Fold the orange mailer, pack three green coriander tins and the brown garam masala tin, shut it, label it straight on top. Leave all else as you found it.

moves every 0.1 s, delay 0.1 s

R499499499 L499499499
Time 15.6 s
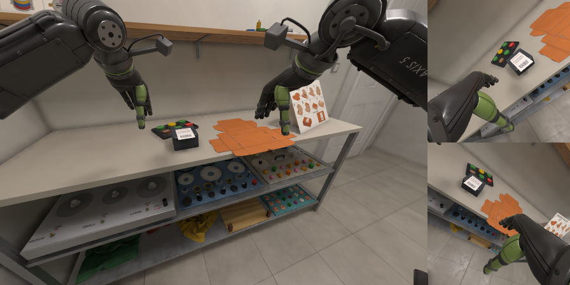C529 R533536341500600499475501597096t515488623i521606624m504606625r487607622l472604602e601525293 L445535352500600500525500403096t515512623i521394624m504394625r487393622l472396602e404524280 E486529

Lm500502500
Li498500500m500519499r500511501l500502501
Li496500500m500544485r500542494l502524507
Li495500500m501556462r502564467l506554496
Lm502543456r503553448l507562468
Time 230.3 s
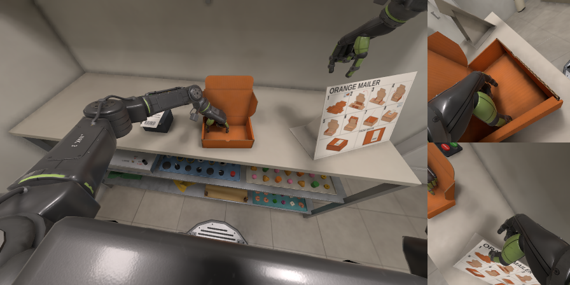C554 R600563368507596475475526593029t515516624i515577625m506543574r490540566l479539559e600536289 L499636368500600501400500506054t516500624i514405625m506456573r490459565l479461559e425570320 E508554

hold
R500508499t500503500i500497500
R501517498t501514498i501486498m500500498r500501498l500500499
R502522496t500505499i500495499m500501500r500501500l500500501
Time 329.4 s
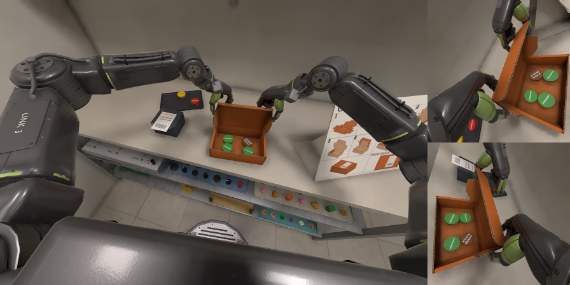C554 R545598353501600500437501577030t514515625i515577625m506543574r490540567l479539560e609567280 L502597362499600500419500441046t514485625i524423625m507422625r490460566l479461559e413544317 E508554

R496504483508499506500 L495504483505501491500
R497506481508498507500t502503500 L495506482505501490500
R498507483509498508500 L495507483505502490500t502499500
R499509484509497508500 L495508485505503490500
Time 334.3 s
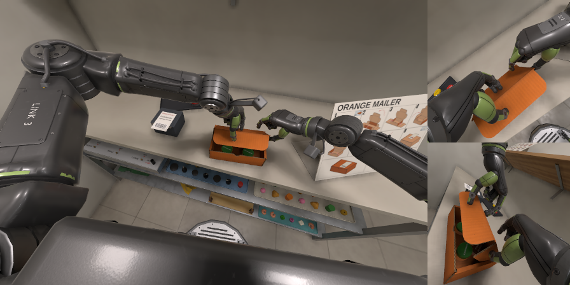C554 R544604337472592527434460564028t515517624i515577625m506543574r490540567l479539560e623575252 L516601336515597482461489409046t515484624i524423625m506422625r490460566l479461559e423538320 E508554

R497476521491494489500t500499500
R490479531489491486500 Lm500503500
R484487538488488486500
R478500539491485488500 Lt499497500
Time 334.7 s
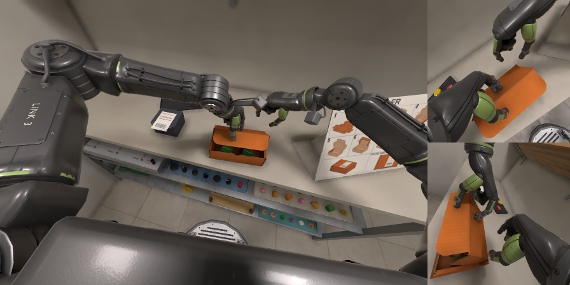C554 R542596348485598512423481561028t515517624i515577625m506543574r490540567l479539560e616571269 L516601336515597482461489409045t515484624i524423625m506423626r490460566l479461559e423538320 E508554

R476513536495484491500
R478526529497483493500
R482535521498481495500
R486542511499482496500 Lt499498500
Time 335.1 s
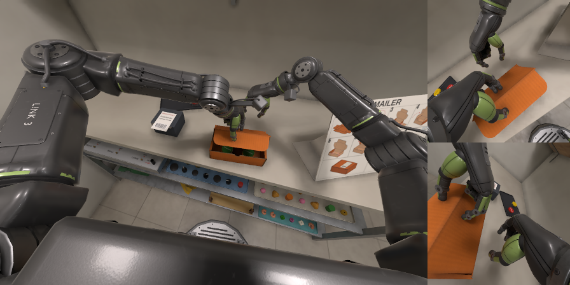C554 R534604362496600501408496540028t515517624i515577625m506543574r490540567l479539560e598570290 L516601335515597482461489409045t515483624i524423625m506423626r490460566l479461559e423538320 E508554

R489544504500484497500e475513511
R493542498500488498500e483513505 Lm500502499
R496534494501493499500
R497520490501497500500 Lt499499500
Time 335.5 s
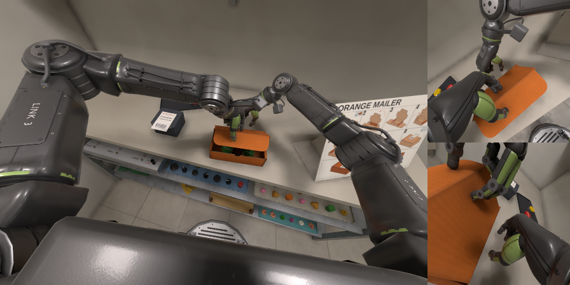C554 R530623363500600499402500519028t515517624i515577625m506543574r490540567l479539560e587576295 L516601335515597482461489409044t515483625i524423625m506423625r490460566l479461559e423538320 E508554

R498508488 Lm500501500
R499502492500500500500
Lt499500500
hold
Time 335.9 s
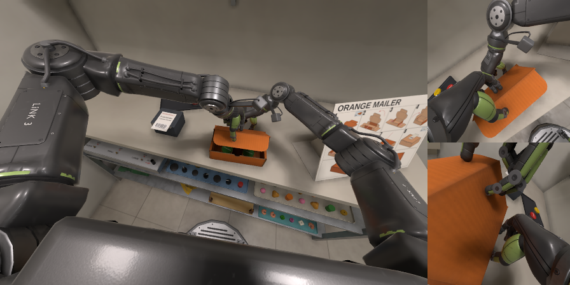C554 R529627360500600500402500518028t515517624i514577625m506543574r490540567l479539560e588579293 L516601335515597482461489409044t515483625i524423625m506424625r490460566l479461559e423538320 E508554

Rt500499500i501500500
Lm501500500
hold
R500498498 Lt499500499m500499500
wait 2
R500499499
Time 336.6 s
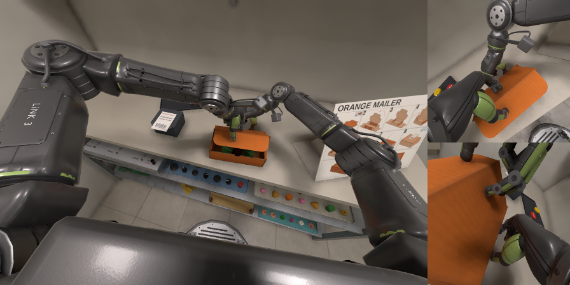C554 R529627360500600500402500518029t515516624i515577625m506543574r490540567l479539560e588579293 L516601335515597481461489409045t515484624i524423625m506423625r490460566l479461559e423538320 E508554

hold
hold
L499502497505501498500
L499506493511503495500
Ri500500501 L499510490515504493500t499499501
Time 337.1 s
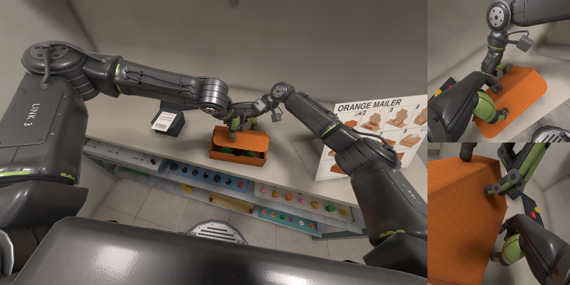C554 R529627360500600500402500518029t515516624i515577625m506543574r490540567l479539560e588579293 L516602335517598486459494409046t515484624i524423625m506423625r490460566l479461559e423539320 E508554

L499511490516505493500
L499511493515507493500
L500511495514509492500
L501510497512512493500e486520496
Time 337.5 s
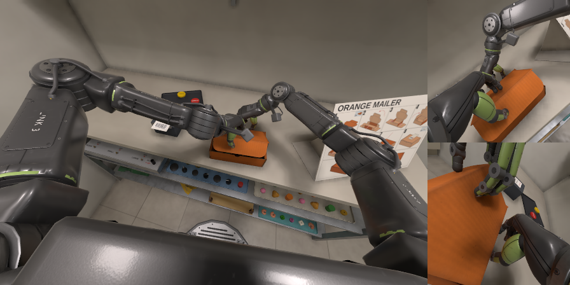C554 R529627360500600500402500518030t515516624i515578626m506543574r490540567l479539560e588579293 L516606333526596506452518414047t515485625i524423625m506423625r490460566l479461559e419546320 E508554

Ri500499499 L502508499509515494500t500497500e484513495
L502506501507516494500e484510494
L502505502506516495500t500496499
L502507502505517495500t499495499
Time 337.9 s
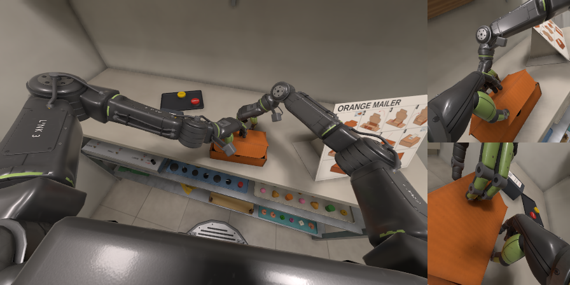C554 R529627361500600500402500518029t515516624i515577625m506543574r490540567l479539560e588579293 L518609332536593511437533429048t516486625i524423625m506423625r490460566l479461559e412552318 E508554

Ri501500500 L503506503505517495500
Rt500501500 L502508502504511497500t498494499
L500510499t497493499
Rt501501500 L500511496499498502500
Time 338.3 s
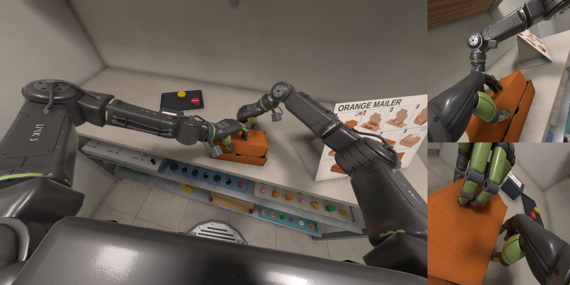C554 R530627361500600500402500518029t514516624i515576625m506543574r490540567l479539560e588579293 L519612332542590508427539444047t517486624i524423625m506423625r490460566l479461559e408555316 E508554

L500509494497494505500
Ri501501500 L501506492496493506500t497493500
L502503490497494506500t497494500
L501502488498496506500t498496500
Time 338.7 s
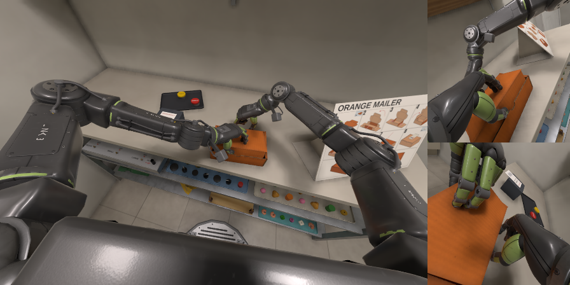C554 R529627360500600500402500518028t515517624i515577625m506543574r490540567l479539560e588579293 L518615330536593507429532437044t514481624i524423625m506421625r490460566l479461559e410556317 E508554

L500503487499498504500t499498500
Ri499500500 L500505489499499503500t501502500m500503500
L499507490t502504500m500503500
L499506492500500500500t502505500m500503500e501502501
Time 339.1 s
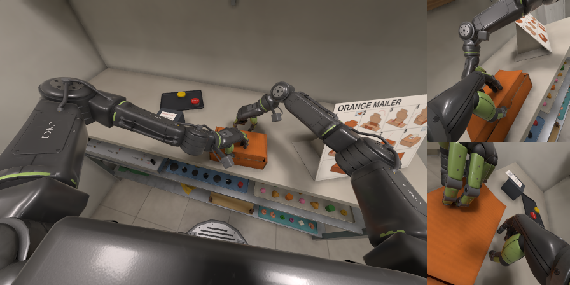C554 R529627360500600500402500518029t515517624i515577625m506543574r490540567l479539560e588579293 L518617326531595507430527434042t513479624i524423625m506421625r490460566l479461559e414555318 E508554

Lm500503500e502502500
hold
Lm500503500
hold
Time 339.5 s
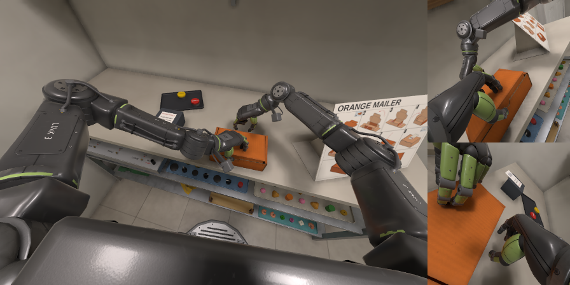C554 R529627360500600500402500518029t515517624i515577625m506543574r490540567l479539560e588579293 L518618324531595507430528435045t515483624i524423625m506423625r490460566l479461559e414556318 E508554

L499501497
L498504494500501500500
L498506490500503500500
L498507489500503500500
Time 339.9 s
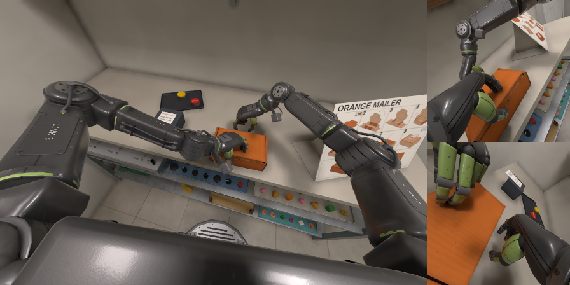C554 R529627360500600500402500518029t515517624i515577625m506543574r490540567l479539560e588579293 L518620323531595507429528435045t515483624i524423625m506423626r490460566l479461559e414557318 E508554

L499508492499502500500
L499510495499502501500
L500508497
Lm500501500
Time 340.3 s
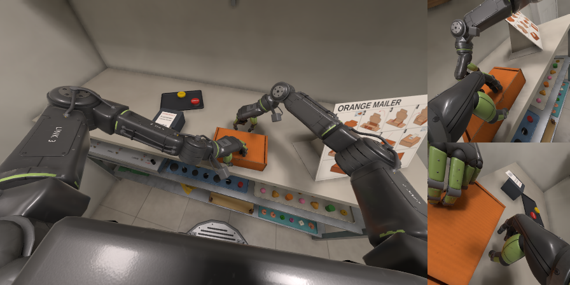C554 R529627360500600500402500518029t515517624i515577625m506543574r490540567l479539560e588579293 L517622321531595506427528438045t515483624i524423625m506423625r490460566l479461559e413560318 E508554

hold
hold
R505492500500502500500 L500499498t500495500i500504500m500505501
R510484500500504500500t501507500i501494500m500500499r500500499l500500499 L500495498m500504501
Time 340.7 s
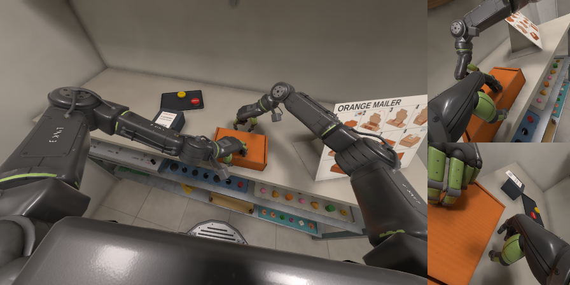C554 R529627360500600500402500518029t515517624i515577625m506543574r490540567l479539560e588579293 L517623321531595506427528438045t515483624i524423625m506422625r490460566l479461559e413560318 E508554

R511474498501506500500t500503500i500496500m500501500l500500499 L500491498m500505500
R510468496500508500500t500509499i501492499m500500499 L500488498500500500500t500497500m500501500r500500499
R516465493500511500500t499500500i500499500m500500501l500500501 L499487499t501492499i499504499m500503499r500500498l500500498
R525467490500514500500t500498500i500501500l500500501 L499487499t500501500i499500500m500501500r499500500l500501500e499486501
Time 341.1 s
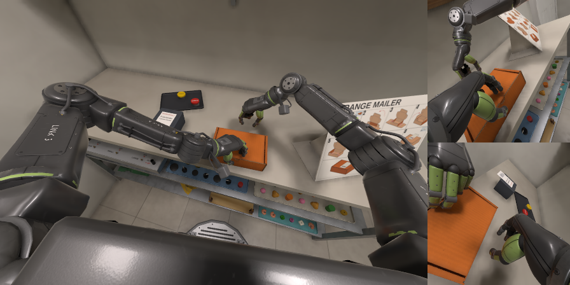C554 R534615360500600500404500528020t515523624i516571625m506544574r490540566l479539559e593575291 L517619320531595505427527438036t515478624i524427625m506427625r490460566l479461559e413558318 E508554

R534475489500515500500e530487479 L500487499t500502500i500500501r500500501l500500501
R539484489500515500500 L501488499i501498501r500500501
R534490490500513500500 L500488500
R525494492500510500500 L498488501
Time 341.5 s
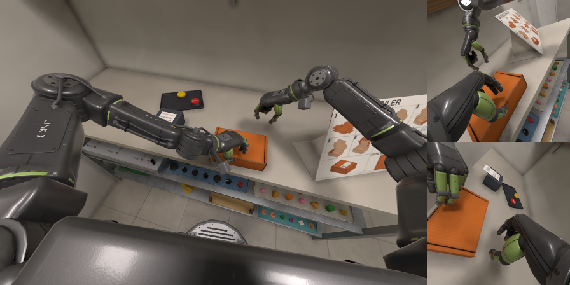C554 R549606356500600501413500549024t515520624i515573625m506544575r490540566l479539560e606570283 L517614320531595505427527438036t515479624i524427626m506428625r490460566l478461560e413553318 E508554

R512496495500505500500 L490489505501499501500
R503498498 L481489510501497501500
L469490517502495502500
L460491523503494503500e469483482
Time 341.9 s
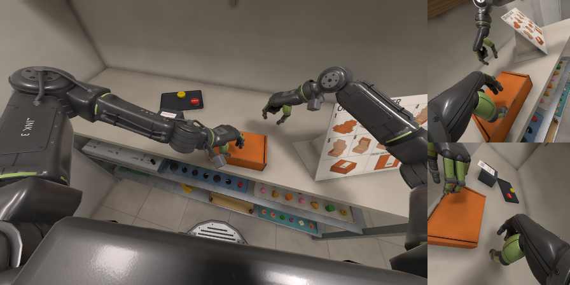C554 R554605354500600500416500555024t515519624i515573625m506544575r490540566l479539560e610569278 L512609324530595507428527436036t515479624i524427626m506428625r490460566l478461560e409548316 E508554

R498498499 L456491526503493504500
L456491526502493504500
L455492525503493504500
L455492525504493503500
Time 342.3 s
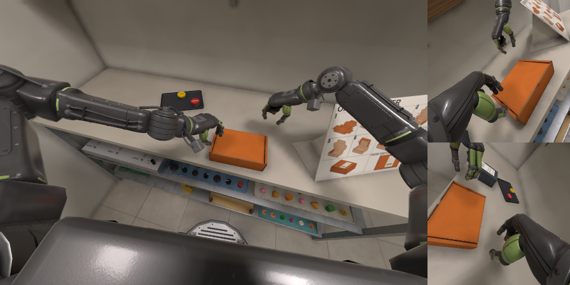C554 R554605354500600500416500554024t515519624i515574625m506544575r490540566l479539560e610569278 L493606335523596514434526430036t515479624i524427626m506428625r490460566l478461560e395542307 E508554

L454492523504492502500e472494472
L452493520504491502500
L451495515506490500500
L450496511507489499500
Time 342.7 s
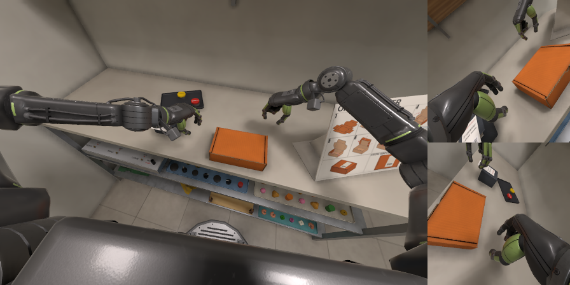C554 R554605354500600500416500554024t515519624i515574625m506544575r490540566l479539560e610569278 L472603345518596522442529424036t515479624i524427626m506428625r490460566l478461560e382540294 E508554

L449498507508488498500
L449499504508487497500
L449500502509486496500
L450501501510486495500
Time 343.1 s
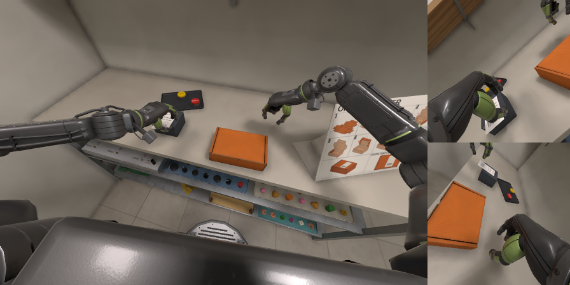C554 R554605354500600500416500554024t515519624i515574625m506544575r490540566l479539560e611569278 L450603349517591537459540418036t515479624i524427626m506428625r490460566l478461560e369549276 E508554

L459504500512489494500
L468507499514492494500
L475509498515493495500
L484511497515496496500
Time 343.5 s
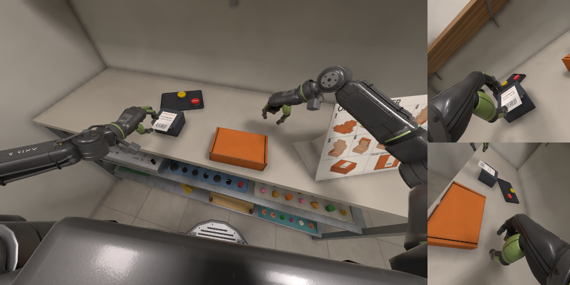C554 R554605355500600500416500554024t515519624i515574625m506544575r490540566l479539560e611569279 L432605350517581556476558422036t515479624i524427626m506428625r490460566l478461560e364555258 E508554

L494511496515499496500
L499512496516500495500
L500512496516500495500
L501512496515500495500
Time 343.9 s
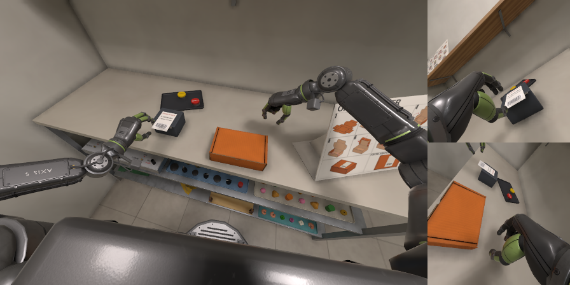C554 R554605355500600500416500554024t515519624i515574625m506544575r490540566l479539560e610569279 L429610350520565573482576437036t515479624i524427626m506428625r490460566l478461560e364556259 E508554

L502508496511501496500e506507519
Le503506507
hold
hold
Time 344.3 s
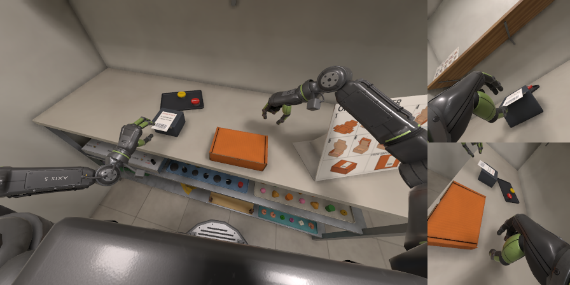C554 R554605354500600500416500554024t515519624i515574625m506544575r490540566l479539560e610570278 L429613349523555580485584447036t515479624i524427626m506428625r490460566l478461560e366558266 E508554

hold
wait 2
R501500499 L501498499
R502500499
L501498499
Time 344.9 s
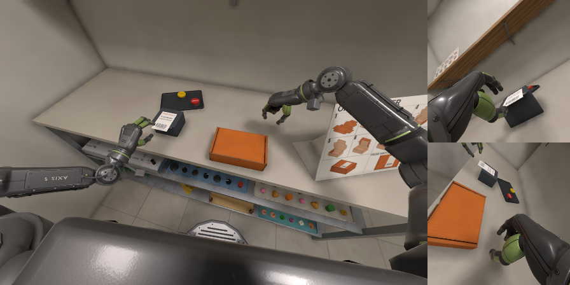C554 R554605354500600500416500554024t515519624i515574625m506544575r490540566l479539560e610570278 L429613349523555580485584447036t515479624i524427626m506428625r490460566l478461560e366558266 E508554

hold
hold
B498500500
B489500500
L501499498501500500500 B475500500
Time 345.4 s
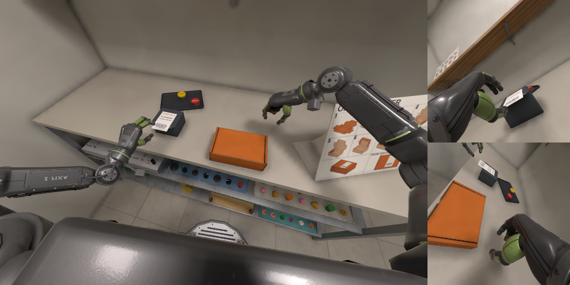C554 R555605354500600500416500554024t515519624i515574625m506544575r490540566l479539560e610570278 L430613349523555580485583447036t515479624i524427626m506428625r490460566l478461560e366558266 E508554

L500497495 B465500500
B466500500
R500497496 B478500500
hold
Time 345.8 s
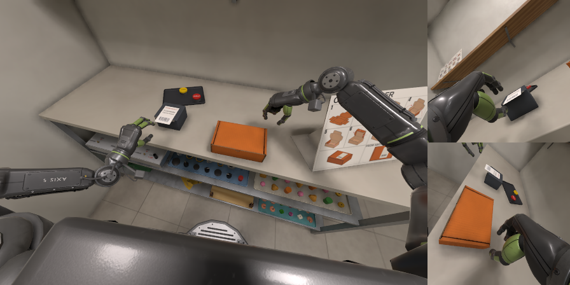C554 R555604354500600501416500554024t515519624i515574625m506544575r490540566l479539560e611569278 L429612348523554581485584448036t515479624i524427626m506428625r490460566l478461560e366558266 E508554

hold
hold
hold
hold
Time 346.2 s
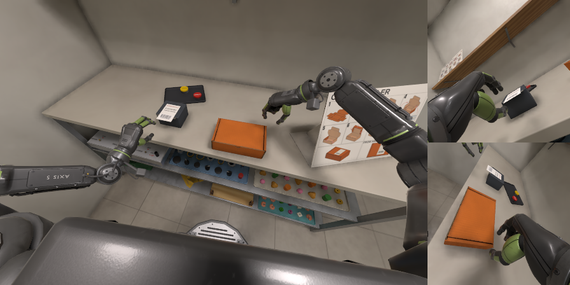C554 R554606355500600500416500554024t515519624i515574625m506544575r490540566l479539560e610570278 L430613349523555580485584447036t515479624i524427626m506428625r490460566l478461560e366558267 E508554

hold
hold
hold
hold
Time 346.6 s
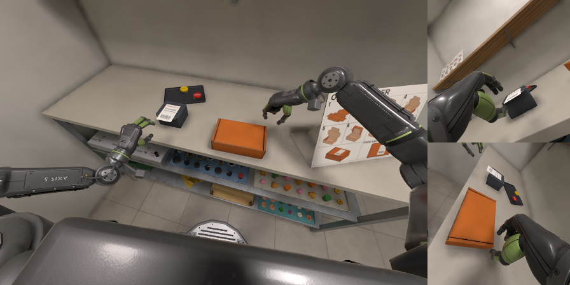C554 R555605355500600501416500554024t515519624i515574625m506544575r490540566l479539560e611570279 L430612349523554581485584448036t515479624i524427626m506428625r490460566l478461560e366558267 E508554

hold
L504503509
L508507518500499500500e508509521
L510510524e511513525
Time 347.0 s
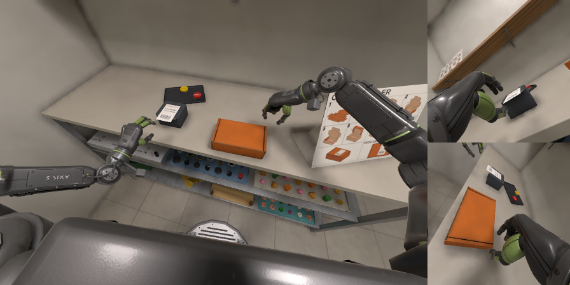C554 R554605355500600500416500554024t515519624i515574625m506544575r490540566l479539560e610570278 L430613351523554581485584448036t515479624i524427626m506428625r490460566l478461560e367559269 E508554

L510511525500499500500e512514524
L509508525500499500500e512510523
L508506523
L507504520
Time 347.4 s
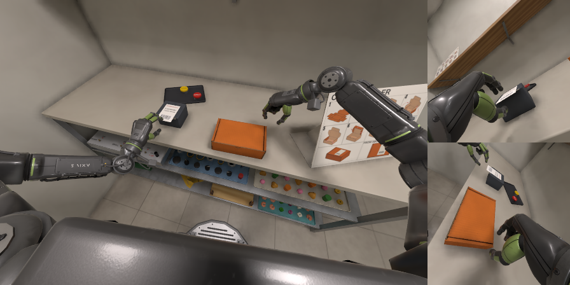C554 R555605355500600500416500554024t515519624i515574625m506544575r490540566l479539560e610570278 L434618362522555581486584447036t515479624i524427626m506428625r490460566l478461560e372564279 E508554

L506502518
L506501517
L505501515
L503500508
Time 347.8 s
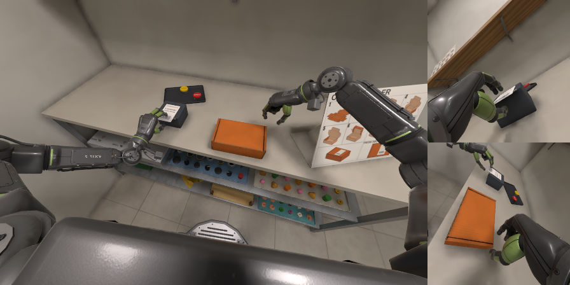C554 R554605354500600500416500554024t515519624i515574625m506544575r490540566l479539560e610570278 L437620371522555581486584447036t515479624i524427626m506428625r490460566l478461560e375566285 E508554

L501499502
hold
hold
hold
hold
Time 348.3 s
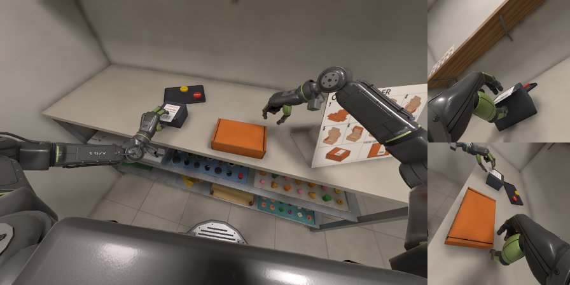C554 R555605354500600500416500554024t515519624i515574625m506544575r490540566l479539560e610570278 L437620373522555581486584447036t515479624i524427626m506428625r490460566l478461560e377567287 E508554

L500499498
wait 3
Lt500496500i500507499m500505500
hold
Lt500496501i500506500m500505500
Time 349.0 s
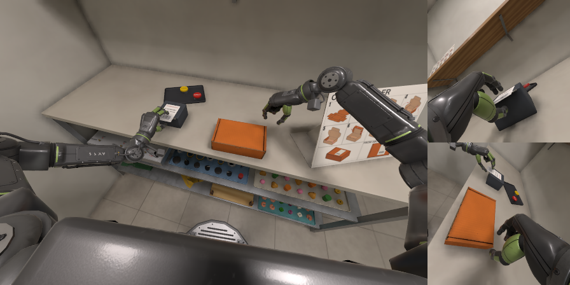C554 R555605354500600500416500554024t515519624i515574625m506544575r490540566l479539560e610570278 L437620373522555581486584447035t515479624i524428626m506429625r490460566l478461560e376567287 E508554

Lt500497500i500504500m500505500
Lt500496500i500504500m500505500
Lt500495500i500505500m500505500
Li500505500m500505500
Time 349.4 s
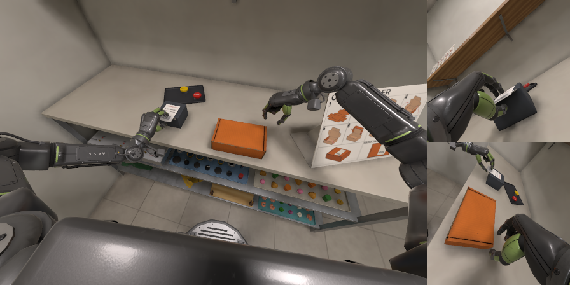C554 R554605354500600500416500554024t515519624i515574625m506544575r490540566l479539560e610570278 L437620373522555581486584447023t515474624i524436625m506435625r490460566l478461560e376567287 E508554

Lt500496500i500504500m500505500
Lt500495500i500505500m500505500
Lt500495500i500505500m500505500
Lt500495500i499505500m500505500
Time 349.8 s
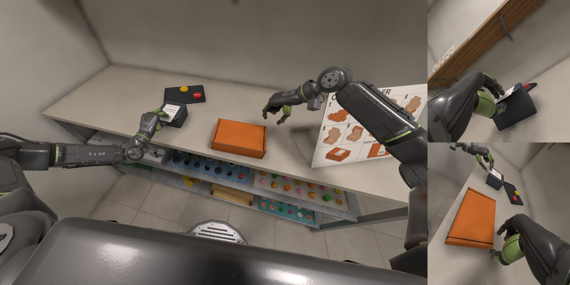C554 R554605354500600500416500554024t515519624i515574625m506544575r490540566l479539560e610570278 L437620373522555581486584447012t515469624i524441625m506441625r490460566l478461560e376567287 E508554

Lt500495500i499505500m500505500
Lt500495500i500505500m500501500
Lt500494500i500501500
Lt500497499i500503499m500503498
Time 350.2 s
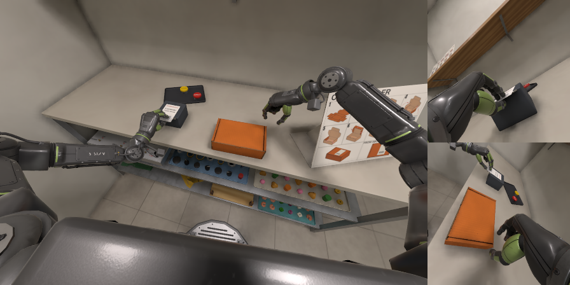C554 R555605354500600500416500554024t515519624i515574625m506544575r490540566l479539560e610570278 L437620373522554581486584447004t515465625i524445626m506445626r490460566l478461560e376566287 E508554

Lt500493498i498505498m500506498r500500499l501500498
Lt501490496i498508497m500508497r500500497l501500497
Lt501489496i498508497m499508497
Lr500500497l501500497
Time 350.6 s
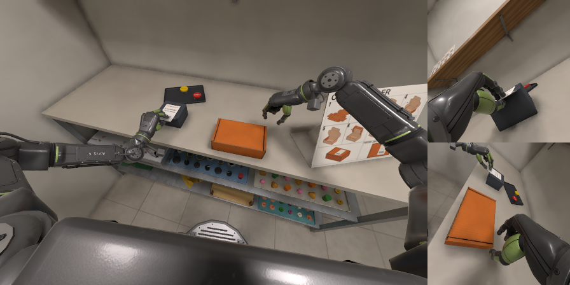C554 R555605355500600500416500554024t515519624i515574625m506544575r490540566l479539560e610570278 L437620373522554581486584448001t515462624i524446626m507445626r490460565l479461559e376566287 E508554

Lt501493497r500500497
Ll501500498
Lr500500497l500500498
Ll500500498
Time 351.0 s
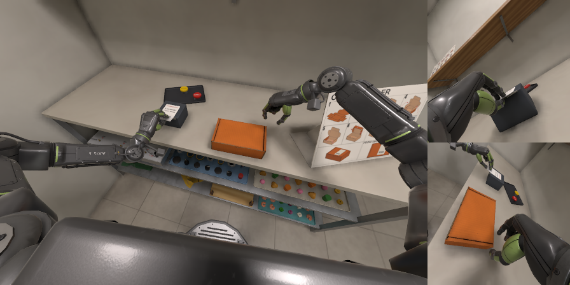C554 R554605355500600500416500554024t515519624i515574625m506544575r490540566l479539560e610570278 L437619373522554581486584448000t515461623i524447626m506446626r490460562l479461556e376567287 E508554

L500500498
L500495497r500499497l500499498
L499489495
L499484494l500499498
